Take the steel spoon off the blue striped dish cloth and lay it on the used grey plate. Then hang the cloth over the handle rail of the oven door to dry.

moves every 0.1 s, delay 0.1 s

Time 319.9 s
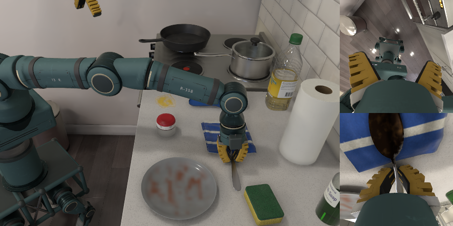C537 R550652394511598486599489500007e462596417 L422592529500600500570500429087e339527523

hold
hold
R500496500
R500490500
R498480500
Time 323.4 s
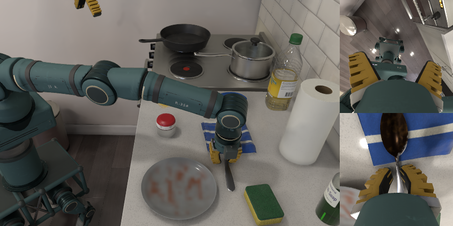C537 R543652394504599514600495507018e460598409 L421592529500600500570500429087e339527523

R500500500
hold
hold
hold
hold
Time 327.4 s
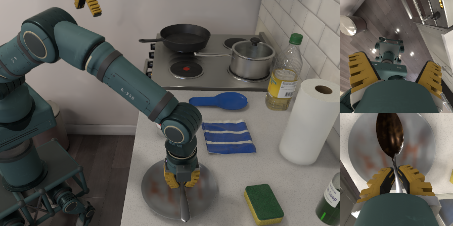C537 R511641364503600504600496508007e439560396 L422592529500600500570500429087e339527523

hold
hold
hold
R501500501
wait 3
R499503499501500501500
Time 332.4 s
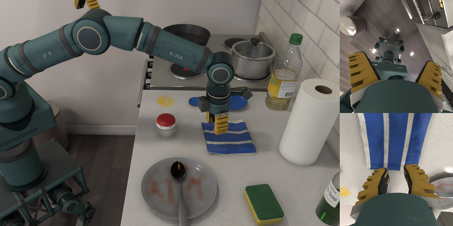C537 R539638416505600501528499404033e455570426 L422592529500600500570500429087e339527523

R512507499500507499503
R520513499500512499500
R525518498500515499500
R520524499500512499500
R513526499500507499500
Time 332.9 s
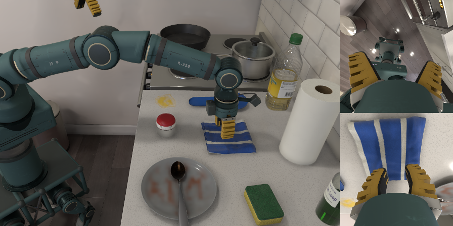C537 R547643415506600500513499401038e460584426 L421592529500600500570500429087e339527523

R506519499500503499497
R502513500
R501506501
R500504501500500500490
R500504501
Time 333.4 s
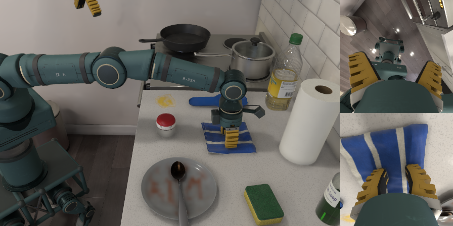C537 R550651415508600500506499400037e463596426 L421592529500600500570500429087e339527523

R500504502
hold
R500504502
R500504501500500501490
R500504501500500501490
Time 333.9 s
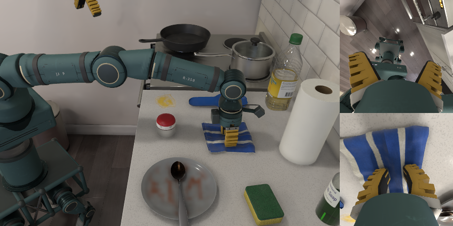C537 R550651416507600500506499400026e463596426 L421592529500600500570500429087e339527523

R500504501500500500490
R500504502500500500490
R500504502500500500494
R500504502500499500492
hold
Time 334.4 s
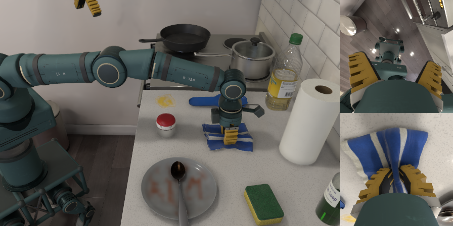C537 R550652417507600500505500400009e463595427 L421592529500600500570500429087e339527523

hold
R500504502
hold
R500504502
hold
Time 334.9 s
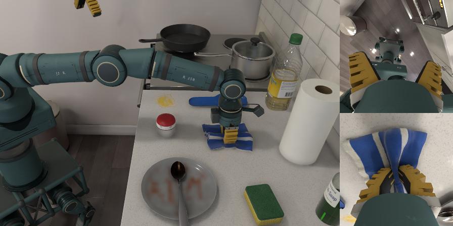C537 R550652417508600500506499400008e463595427 L421592529500600500570500429087e339527523

hold
R500500501
R499496501
R499488501
R498479501
R496469501
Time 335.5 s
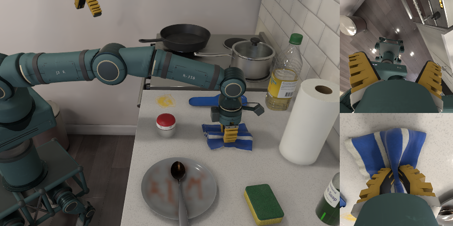C537 R550648418507600500506500400008e462591427 L422592529500600500570500429087e339527523

R493462502
R491460506
R490463511
R492473511
R495483508
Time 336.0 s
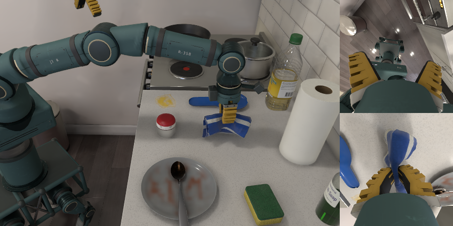C537 R546631420508600500506499400008e459578428 L422592529500600500570500429087e339527523

R498494503
R499498501
hold
hold
hold
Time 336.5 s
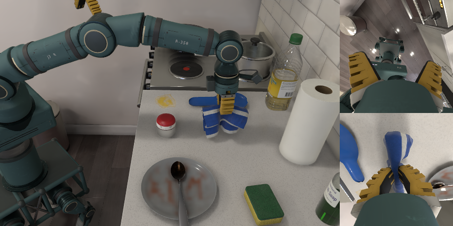C537 R545626422507600500506499400008e457574430 L422592529500600500570500429087e339527523

hold
hold
hold
hold
hold
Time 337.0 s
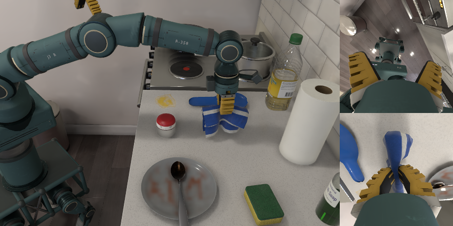C537 R545626422507600500506499400008e457574429 L422592529500600500570500429087e339527523

hold
hold
R500500499
hold
hold
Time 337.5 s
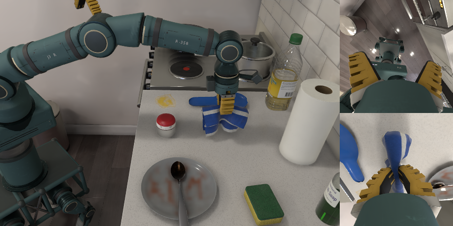C537 R545626422507600500506499400008e457574429 L422592529500600500570500429087e339527523

R500500500500500500497
hold
hold
hold
hold
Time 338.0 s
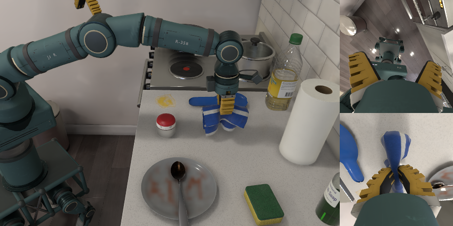C537 R545626422507600500506499400006e457574429 L422592529500600500570500429087e339527523

hold
hold
R500500500500500500509
hold
hold
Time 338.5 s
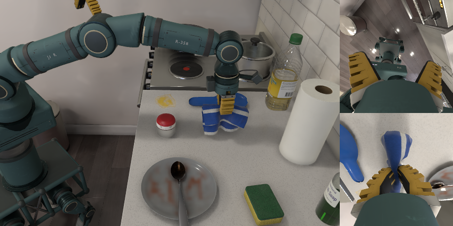C537 R545626422507600500506499400005e457574429 L422592529500600500570500429087e339527523

hold
hold
R500500500500500500506
hold
hold
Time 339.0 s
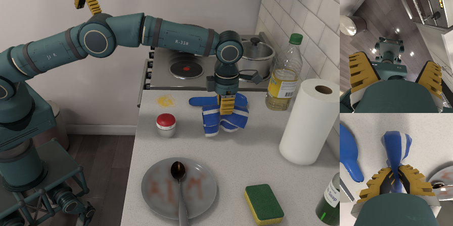C537 R545626422507600500506499400007e457574429 L422592529500600500570500429087e339527523

R500500500500500500490
hold
hold
hold
hold
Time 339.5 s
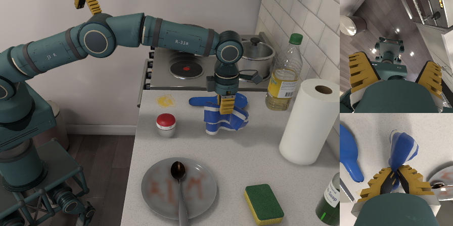C537 R545626422507600500506499400003e457574429 L422592529500600500570500429087e339527523

hold
hold
hold
hold
hold
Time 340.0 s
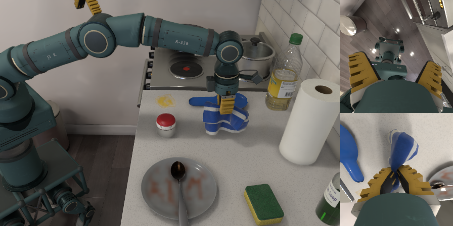C537 R545626422507600500506499400003e457574429 L422592529500600500570500429087e339527523

hold
hold
hold
hold
hold
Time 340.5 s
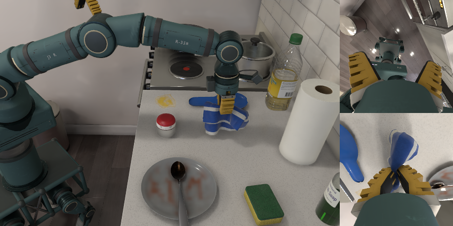C537 R545626422507600500506499400003e457574429 L422592529500600500570500429087e339527523

hold
hold
hold
hold
hold
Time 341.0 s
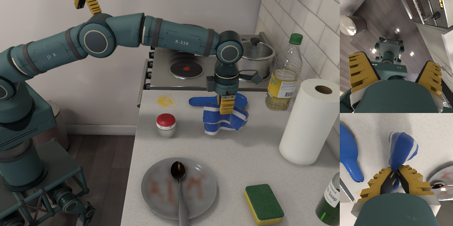C537 R545626422507600500506499400003e457574429 L422592529500600500570500429087e339527523

hold
hold
hold
hold
hold
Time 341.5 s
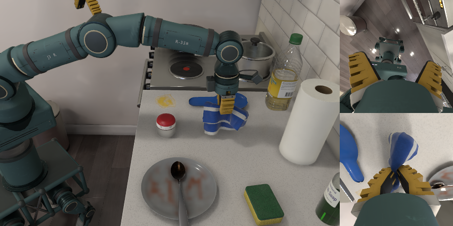C537 R545626422507600500506499400003e457574429 L422592529500600500570500429087e339527523

hold
R495500506500498500500 L501500506500503499500
R489500513500495500500 L502501513499507497500
R481498523499491500500 L503502522498512495500
R474498532499487500500 L503503528498515494500
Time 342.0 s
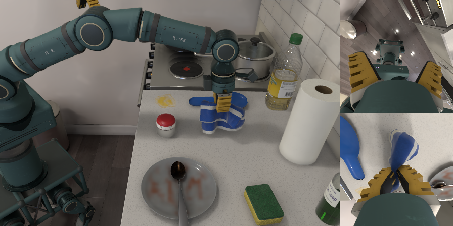C537 R541627425507600500511499401003e455569430 L422592532503600499565497424087e338527524

R468499539499484500500 L504503530498516493500
R465499542498482500500 L505502530498517493500
R465499543498481500500 L505503529499517493500
R465499542499481501500 L504504529499516493500
R465500542499481501500 L504506528498517493500
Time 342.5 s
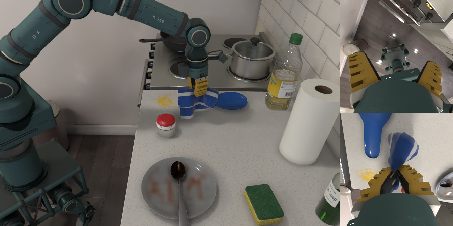C537 R521626449508600500545496411003e440547436 L425594550515599493535488407087e336530534

R465499541499482500500 L504507527498517493500
R466499542498481500500 L504509527498516493500
R467499541498481500500 L503510526498516493500
R466500541499481501500 L503513526499517493500
R466499540499481501500 L503515525499517493500
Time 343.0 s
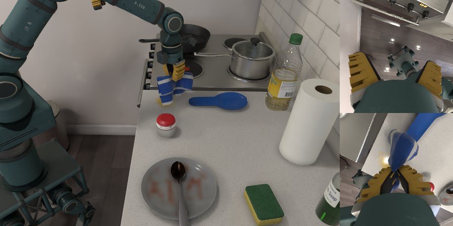C537 R504626469508600499571494430003e432540439 L426598563523596484506482402087e337534541

R466499541499481500500 L503517523498517494500
R466499542498481500500 L503519523498517494500
R466500542498481500500 L502521521498516493500
R466500541499482500500 L502523520498516493500
R465499541499482501500 L502525518498516493500
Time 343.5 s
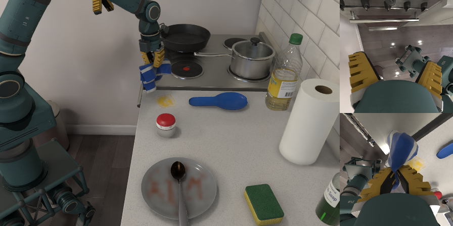C537 R485626491509600500591492459003e426535443 L427609575528592473473480406087e339542553

R465500543499482501500 L501527517498517493500
R466503543499483500500 L501529517499517493500
R466506544499484499500 L501531517499517493500
R468510543499487499500e494503528 L502531516498516493500
R470515543499490498500e495505532 L502532516498516493500
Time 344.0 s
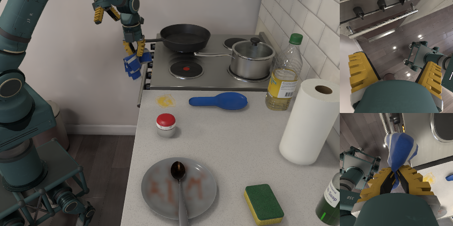C537 R465628516509600500599491492002e421535455 L428626585529587460440484422087e343559567

R473521542499493498500 L503533514498516493500
R475526542500496497500 L506535511498517493500
R478531540500498497500 L509538509499517494500
R482534538500499497500 L511540507499516494500
R489539534500500497500 L513542503498516493500
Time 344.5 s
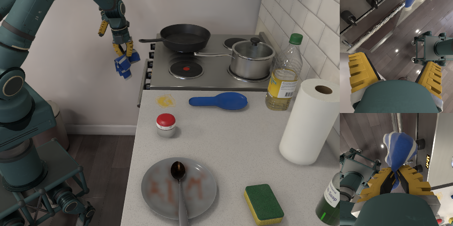C537 R452643538515599500599485499002e420543476 L431645591525582449417490444087e351579575

R497544530 L515544501498517493500
R506545523500500498500 L516544500498516494500
R513542516 L516540499499514494500
R511531509 L511528498499510495500
R508519505501500500500 L506518499500507497500
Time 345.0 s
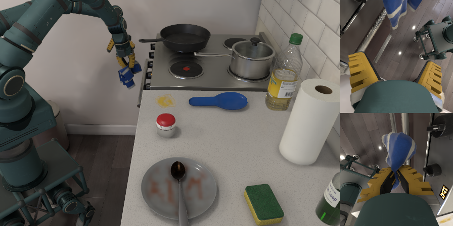C537 R453663549517599499598483499002e421556491 L439665592519578440405499468087e362602573

R504507502 L503508500
hold
hold
hold
hold
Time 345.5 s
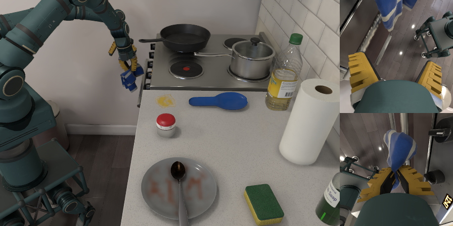C537 R455666550517599500599483499002e423560493 L440668592518578440404500472087e366609571

hold
hold
hold
hold
hold
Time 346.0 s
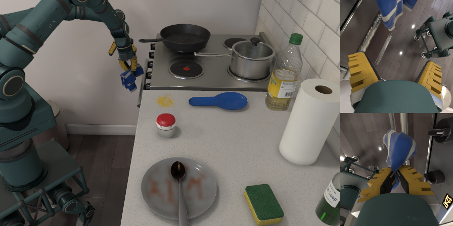C537 R455666550517599500598483499002e423560493 L440668592518578440404500472087e366609571

hold
hold
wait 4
R502505499499496500500
R505510499499491500500
R510513499498488500500
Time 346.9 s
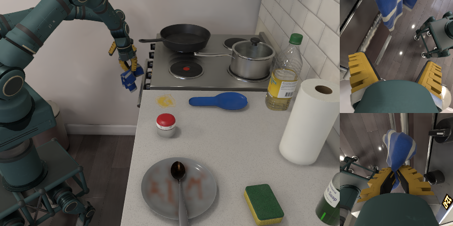C537 R455667550517599500598483501002e423561493 L440668591518578440404500472087e366609571

R514514498497486499500
R517511498498488499500
R520506498499492498500
R521503499499494497500
R519504499499496496500
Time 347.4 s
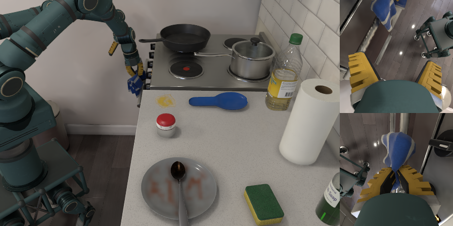C537 R463673549519598500596482522002e429567493 L440668592518578440404500471087e366609571

R517505499499497494500
R514507499500499493500
R508510500500500492500
R503513501500500492500
R498513501500500493500
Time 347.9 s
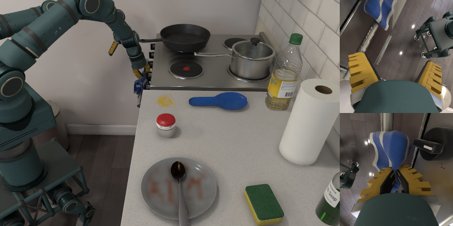C537 R471677549531595500592470526002e427571498 L440668592518578440404500471087e366609571

R495513500500500495500
R493509500500500497500
R492508500
R496504500500500499500
hold
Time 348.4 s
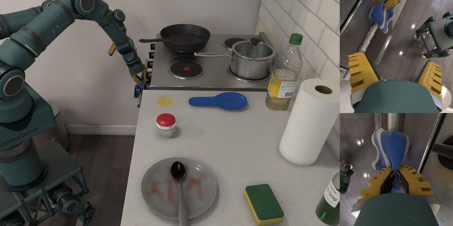C537 R468683549537593500590464526003e422573503 L440668592518578440404500471087e366609571

hold
R499500500
hold
hold
hold
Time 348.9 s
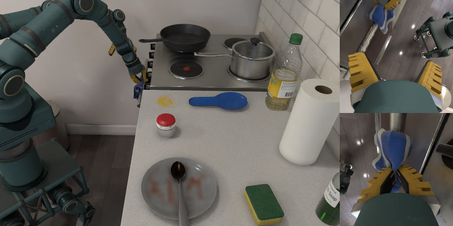C537 R468683549537593500590464526002e421573503 L440668592518578440404500471087e366609571

hold
hold
hold
hold
hold
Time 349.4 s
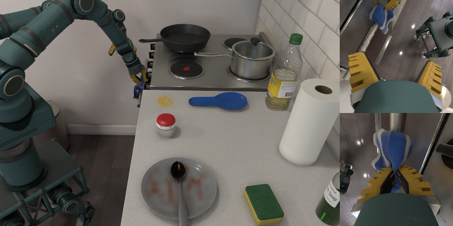C537 R468683549537593500590464526002e421573503 L440668592518578440404500471087e366609571

hold
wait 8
R502499500
R504497500500500500514
hold
hold
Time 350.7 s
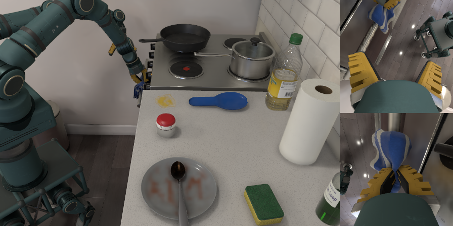C537 R469682549537593500590464526002e422572502 L440668592518578440404500471087e366609571

hold
R500500500500500500512
hold
R500499500
R498494500
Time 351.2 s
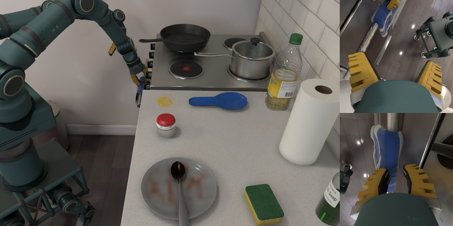C537 R469682549537593500590464526030e422572502 L440668592518578440404500471087e366609571

R495487500
R491478501
R487471501500500500522
R485462500
R484459500499500500540
